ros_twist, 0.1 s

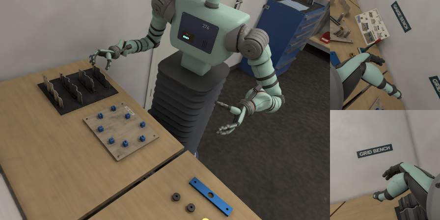R 393 -277 227, 77 57 -29, 63 -65 43, 49, tips 13 8 105, 18 69 106, 3 70 105. L 401 302 323, 64 -76 8, -72 -57 39, 81, tips 13 10 103, 18 -89 104, 3 -89 105. Base. Camera 1024 418 854, -66 -34 -68, -58 80 17

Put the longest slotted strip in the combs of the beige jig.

right_twist: {linear: {x: 0.040, y: -0.057, z: -0.059}, angular: {x: -0.64, y: 0.36, z: -0.08}}
right_gripper: {position: 0.034}
right_thumb: {thumb_x: 0.000, thumb_y: 0.029, thumb_z: -0.009}
right_index: {index_x: 0.000, index_y: 0.016, index_z: -0.009}
right_middle: {middle_x: 0.000, middle_y: 0.061, middle_z: -0.010}
left_twist: {linear: {x: 0.000, y: 0.000, z: 0.000}, angular: {x: 0.00, y: 0.00, z: 0.00}}
left_gripper: {position: 0.081}
left_thumb: {thumb_x: 0.000, thumb_y: 0.000, thumb_z: 0.000}
left_index: {index_x: 0.000, index_y: 0.000, index_z: 0.000}
left_middle: {middle_x: 0.000, middle_y: 0.000, middle_z: 0.000}
cmd_vel: {linear: {x: 0.000, y: 0.000}, angular: {z: 0.00}}
